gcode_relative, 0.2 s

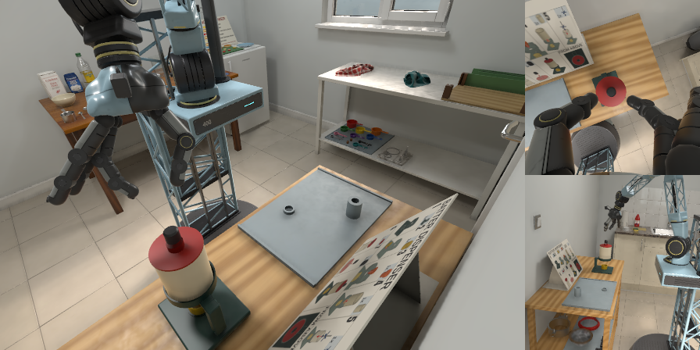R 546 -411 1162, 34 -20 -92, -44 -90 3, 50, tips 0 -37 176, 30 124 157, 0 35 178, -30 124 158. Camera 935 -530 1418, -59 55 -59, 72 69 -7

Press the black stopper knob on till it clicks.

G91 G1 X-1.0 Y0.9 Z3.9 A0.0 B0.0 C0.0 S50.3
